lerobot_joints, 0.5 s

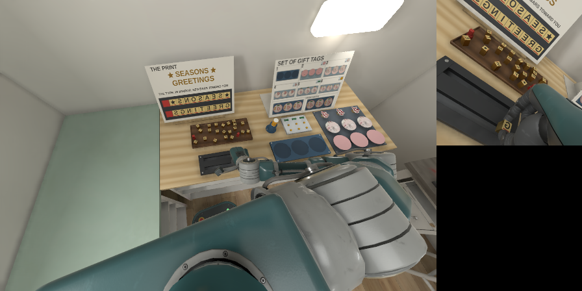R joints 2 59 -61 131 -11 -73 90, 309 -176 851, 1 1 -100, 98 -21 1, 4, tips 15 33 124, 16 59 125, 7 45 63, -10 42 56, -22 42 51. Torso joints 821. Base. Head -20 64. Camera 109 -26 1521, 41 -15 -90, -34 -94 0
{"j1.pos": 1.8, "j2.pos": 59.5, "j3.pos": -61.1, "j4.pos": 131.1, "j5.pos": -11.5, "j6.pos": -73.1, "j7.pos": 90.0, "grip.pos": 4, "thumb_x.pos": 14.9, "thumb_y.pos": 32.6, "thumb_z.pos": 124.0, "index_x.pos": 15.7, "index_y.pos": 58.6, "index_z.pos": 125.5, "middle_x.pos": 6.7, "middle_y.pos": 44.7, "middle_z.pos": 63.2, "ring_x.pos": -10.4, "ring_y.pos": 41.9, "ring_z.pos": 56.2, "little_x.pos": -22.0, "little_y.pos": 41.9, "little_z.pos": 50.6, "t1.pos": 821.1, "forward.pos": 0.0, "left.pos": 0.0, "turn_left.pos": 0.0, "pan.pos": -20.0, "tilt.pos": 64.0}

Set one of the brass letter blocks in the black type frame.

{"j1.pos": 1.7, "j2.pos": 59.4, "j3.pos": -61.4, "j4.pos": 130.0, "j5.pos": -11.7, "j6.pos": -71.9, "j7.pos": 89.3, "grip.pos": 0, "thumb_x.pos": 16.4, "thumb_y.pos": 44.5, "thumb_z.pos": 120.8, "index_x.pos": 17.4, "index_y.pos": 47.3, "index_z.pos": 121.5, "middle_x.pos": 6.7, "middle_y.pos": 44.3, "middle_z.pos": 63.3, "ring_x.pos": -10.5, "ring_y.pos": 41.8, "ring_z.pos": 56.6, "little_x.pos": -21.6, "little_y.pos": 42.0, "little_z.pos": 50.4, "t1.pos": 821.2, "forward.pos": 0.0, "left.pos": 0.0, "turn_left.pos": 0.0, "pan.pos": -20.0, "tilt.pos": 64.0}
